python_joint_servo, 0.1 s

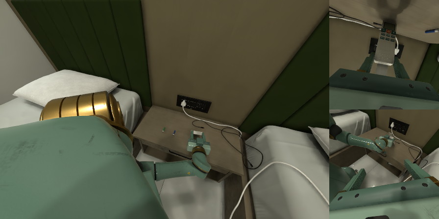R joints 33 39 -23 135 -125 79 -73, 453 -73 289, 13 85 -52, 97 1 26, 110. L joints 21 3 -17 91 -51 -84 113, 570 332 119, 58 79 -22, -81 59 0, 52. Torso joints 72. Camera 240 75 680, 29 66 -69, 91 -41 0
right.servo_j([0.574, 0.689, -0.395, 2.348, -2.189, 1.370, -1.267])
right.gripper.move(0.110)
left.servo_j([0.367, 0.061, -0.299, 1.593, -0.897, -1.463, 1.979])
left.gripper.move(0.052)
torso.move(0.072)

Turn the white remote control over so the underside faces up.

left.servo_j([0.339, 0.017, -0.275, 1.639, -0.795, -1.454, 1.891])
left.gripper.move(0.047)
